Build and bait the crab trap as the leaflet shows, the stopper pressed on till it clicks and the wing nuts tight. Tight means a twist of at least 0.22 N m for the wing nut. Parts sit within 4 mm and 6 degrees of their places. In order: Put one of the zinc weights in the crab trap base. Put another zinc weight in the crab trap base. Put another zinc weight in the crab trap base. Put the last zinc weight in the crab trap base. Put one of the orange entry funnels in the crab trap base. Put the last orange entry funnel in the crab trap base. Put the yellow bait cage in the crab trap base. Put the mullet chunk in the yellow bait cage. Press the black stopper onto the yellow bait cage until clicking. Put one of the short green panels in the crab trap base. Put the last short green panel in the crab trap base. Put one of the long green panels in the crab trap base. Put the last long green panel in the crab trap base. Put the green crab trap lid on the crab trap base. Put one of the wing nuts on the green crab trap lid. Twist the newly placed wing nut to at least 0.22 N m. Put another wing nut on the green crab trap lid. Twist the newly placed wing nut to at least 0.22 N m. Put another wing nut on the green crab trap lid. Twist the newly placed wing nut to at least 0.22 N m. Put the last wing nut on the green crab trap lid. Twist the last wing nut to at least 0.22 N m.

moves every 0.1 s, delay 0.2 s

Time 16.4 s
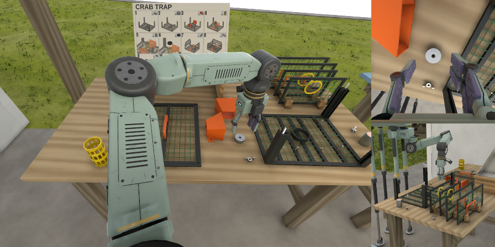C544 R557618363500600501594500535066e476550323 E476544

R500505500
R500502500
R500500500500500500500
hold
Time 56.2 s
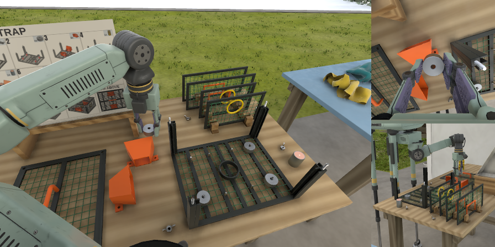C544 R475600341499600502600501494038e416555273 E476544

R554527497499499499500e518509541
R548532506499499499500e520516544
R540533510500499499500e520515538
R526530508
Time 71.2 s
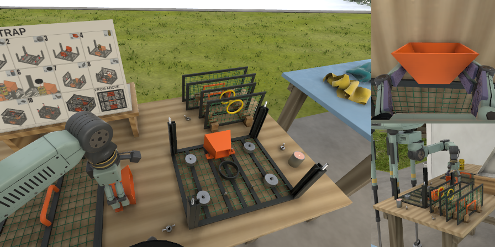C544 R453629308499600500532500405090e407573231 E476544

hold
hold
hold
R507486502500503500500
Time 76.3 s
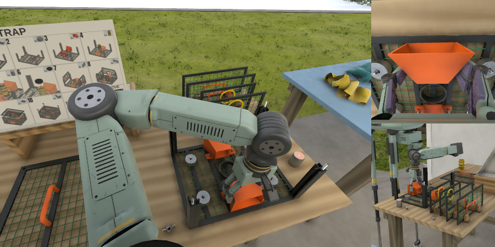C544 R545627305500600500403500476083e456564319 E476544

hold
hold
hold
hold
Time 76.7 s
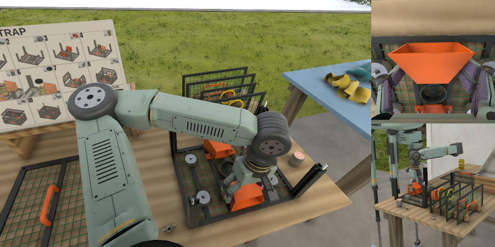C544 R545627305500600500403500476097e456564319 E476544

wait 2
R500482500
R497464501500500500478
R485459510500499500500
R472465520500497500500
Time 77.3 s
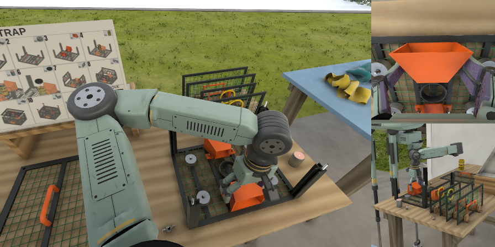C544 R545624304500600500403500476102e456562319 E476544

R457478527500494500500
R446491527500491500500
R438496524500488500500
R437497517500488501500
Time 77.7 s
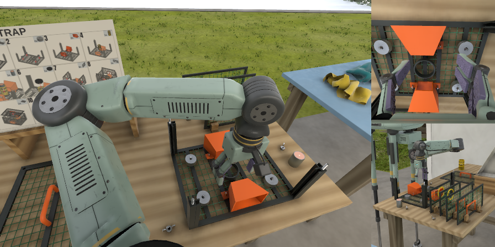C544 R534610311500600501404501472081e444558310 E476544

R435497510500488501500e456500444
R434497504500488501500e460494437
R434496497500488501500e465499435
R436496492500488501500e473493431
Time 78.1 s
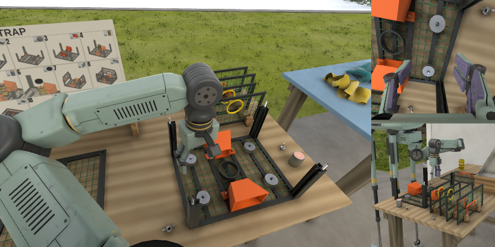C544 R507609319501600500410501456080e423562289 E476544

R435497487500488501500e478493426
R436497483499488501500e485499430
R438497480499488501500e492494428
R439497477500488501500e498496429
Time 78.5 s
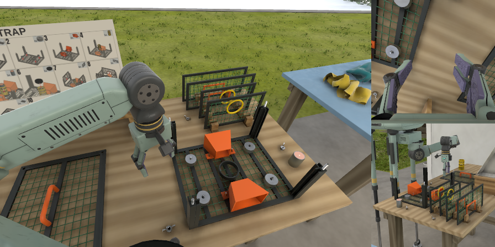C544 R479607316500600501420501441080e410561259 E476544

R440496474500488501500e504497432
R441496473500489500500e510495435
R442497471499489500500e513497442
R442497469499488501500e517494446
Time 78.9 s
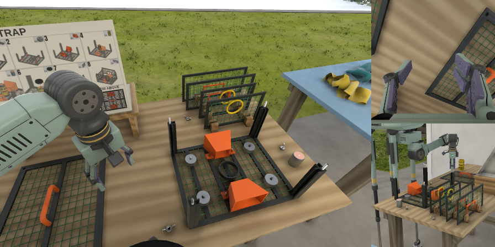C544 R453606306500600501431501427080e409560229 E476544

R444497468500488501500e521490451
R444496466500488501500e521494457
R446496465499488501500
R445497463499488501500e519497469
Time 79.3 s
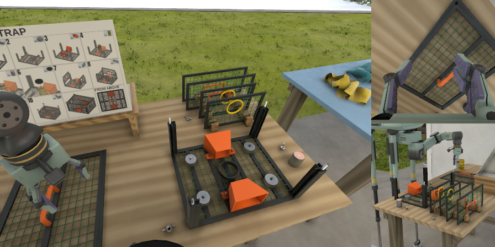C544 R428604293501600500445501417080e416558204 E476544

R448497464500488501500e521488473
R448496462500488501500e517493479
R447497461499488501500e512500483
R449498461499489501500e508503488
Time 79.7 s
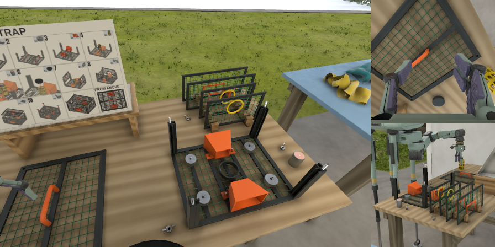C544 R405603277501600500461501408080e425556190 E476544

R450497461499488501500e507501491
R450496460500488501500
R452497461500490501500
R457499465499492500500
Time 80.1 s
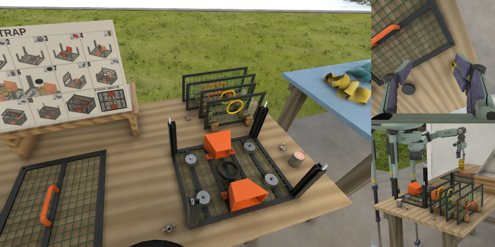C544 R383601260500600500477500403080e429557184 E476544

R468504474499495501500
R482509485
R491507493
hold
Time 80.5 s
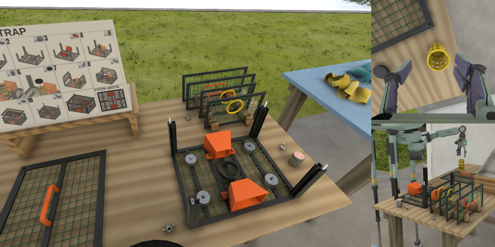C544 R365601245501600500489500401080e429558184 E476544

hold
R501501501500500500500
R501503501
R501515501
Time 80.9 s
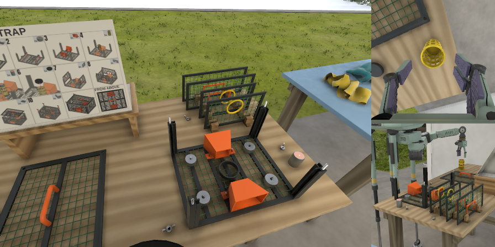C544 R363603243500600500489500401080e429559183 E476544

R502528501
R502532501
R501527501
R500516500
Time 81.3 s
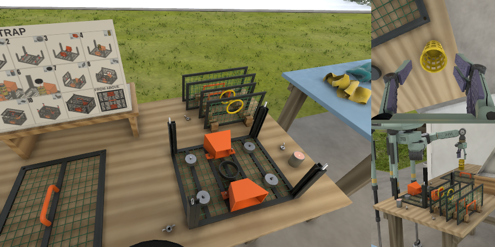C544 R363609243500600500489500401080e429562182 E476544

hold
hold
hold
R500500500500500500460
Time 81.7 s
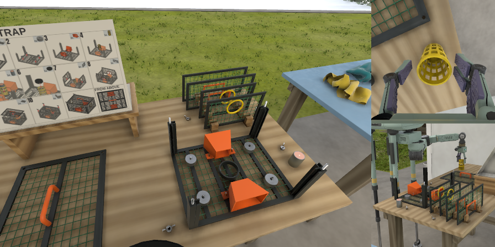C544 R364617243500600500489500401080e429566181 E476544

hold
hold
hold
hold
hold
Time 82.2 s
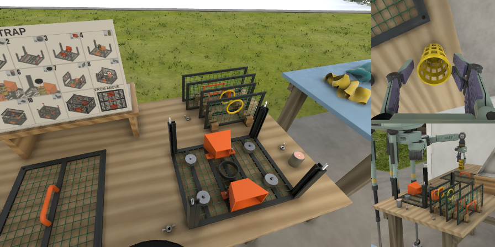C544 R364617243500600500489500401070e429566181 E476544

hold
hold
hold
hold
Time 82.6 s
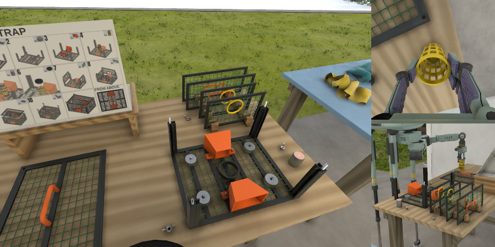C544 R364617243500600500489500401053e429566181 E476544

hold
hold
R506486504
R515473510
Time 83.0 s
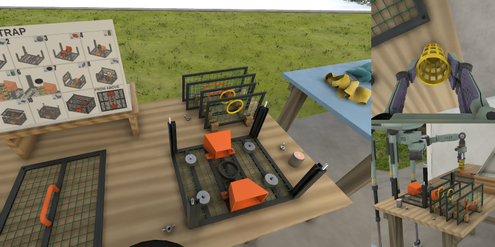C544 R364617243500600500489500401053e429566181 E476544

R530470519
R544475527
R551480531
R554484533
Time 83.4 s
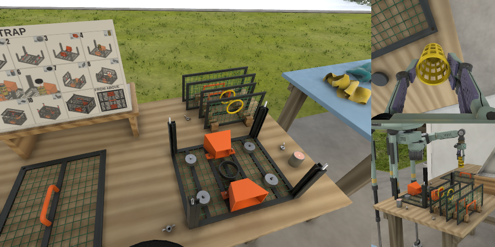C544 R373607249499600500489500401053e430561181 E476544

R555488534
R556491534e499486507
R556494533e497486510
R556495533e495485513
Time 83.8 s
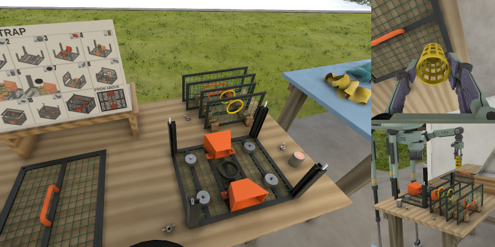C544 R396600263499600500489499401053e432555181 E476544

R557496533e493484517
R556496532e492483521
R557496533e486488527
R557496533e479496534
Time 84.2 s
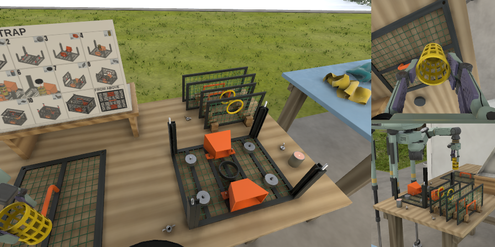C544 R420598277499600499489499401053e430548187 E476544

R557497531e477498540
R559497531e477498549
R559496531e477500557
R558496530e478505566
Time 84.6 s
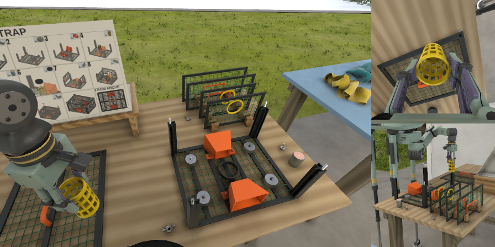C544 R444597291499600499490499401053e423544202 E476544

R559496530e484501571
R559497529e492499575
R559496528e498503580
R559496527e507500578
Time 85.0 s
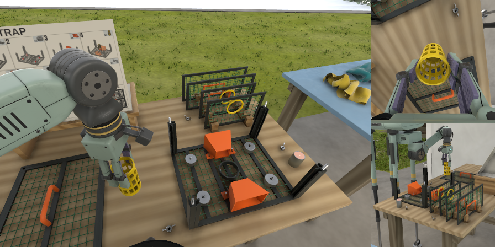C544 R469595304499600499489499401053e414543229 E476544

R560496525e516501578
R562496524e523506581
R562498523e531502573
R562500521e538503568
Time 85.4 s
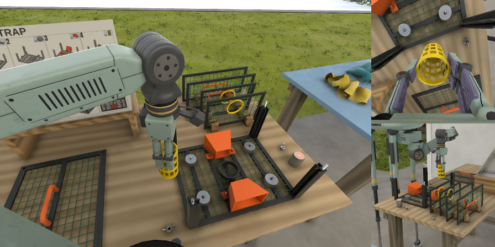C544 R495593315499600499489499401053e417542264 E476544

R562505517e541504560
R562512516e545513560
R556520512e542514549
R548526508e537510536
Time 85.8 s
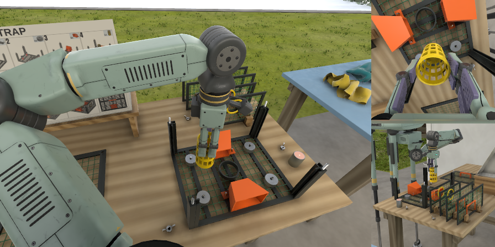C544 R521594323499600499489499401053e433543294 E476544

R533526504
R519523501
R508514501
R502505501
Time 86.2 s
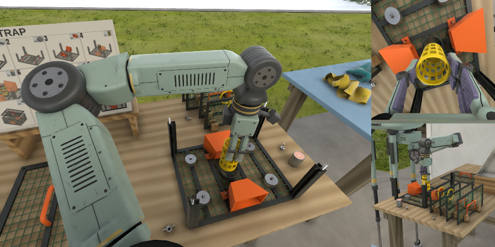C544 R539605326499600500489500401053e449548310 E476544

hold
hold
R500509499
R501517499
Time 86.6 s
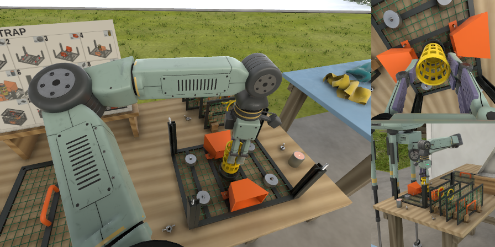C544 R540607326500600500489500401053e451549312 E476544

R501518499
R500515499
R500509500
hold
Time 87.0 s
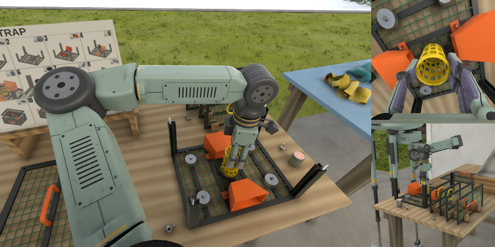C544 R540613326500600500489500401053e451551312 E476544

hold
hold
R500500500500500500519
hold
hold
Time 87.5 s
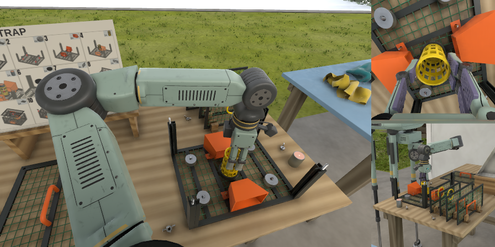C544 R540615326500600500489500401053e451552313 E476544

hold
hold
hold
hold
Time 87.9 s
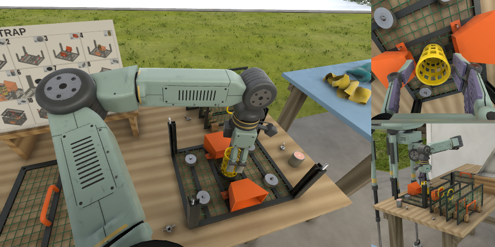C544 R540615326500600500489500401072e451552313 E476544

hold
R503482500
R511465501500500500490
R532468505
R553483509e551498524
R564496510500500500500e561511529
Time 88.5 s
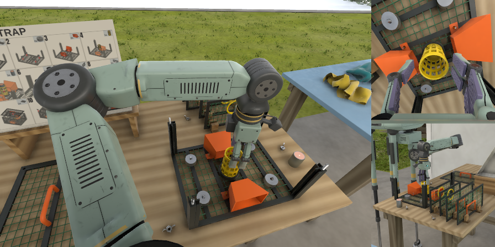C544 R542607326500600500489500401071e453549313 E476544

R566503510e564512524
R566506510
R567508510
R564509510
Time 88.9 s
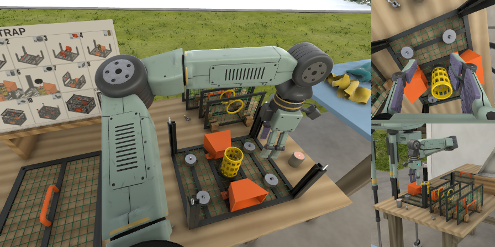C544 R567603330500600499489499401062e477550323 E476544

R557509509
R541511506
R525513504
R511509503
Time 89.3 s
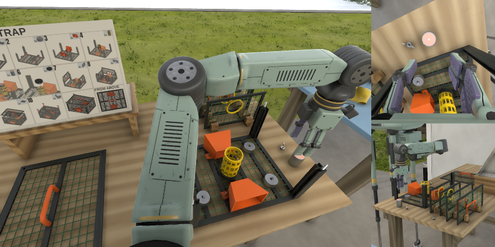C544 R594607334499600499490499401062e504553326 E476544

hold
hold
hold
R500516500
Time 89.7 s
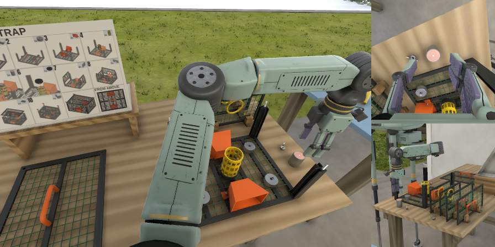C544 R601610335500600500489500401062e511555325 E476544

R500531500
R500535500
R500528501
R500516500
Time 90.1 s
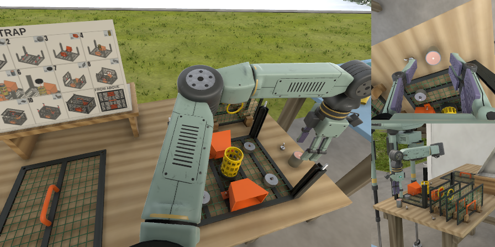C544 R600617335500600500489500401062e511558326 E476544

hold
hold
hold
R500500500500500500460
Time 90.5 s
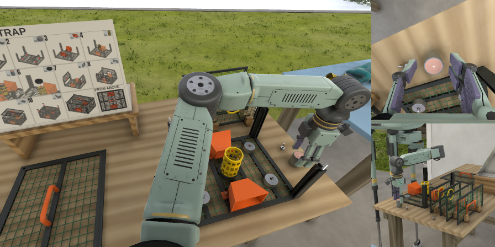C544 R601624335500600500489500401062e510562327 E476544

hold
hold
hold
hold
hold
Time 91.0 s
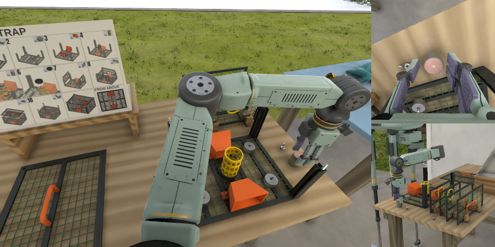C544 R601624335500600500489500401048e510561327 E476544

hold
hold
hold
hold
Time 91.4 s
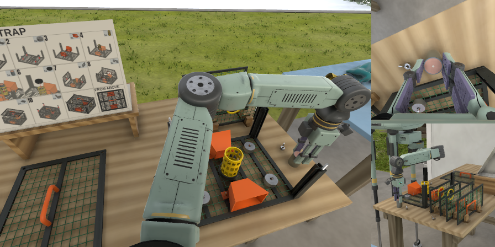C544 R601624335500600500489500401034e510561327 E476544

hold
hold
R495487499
R487473498
R472466496
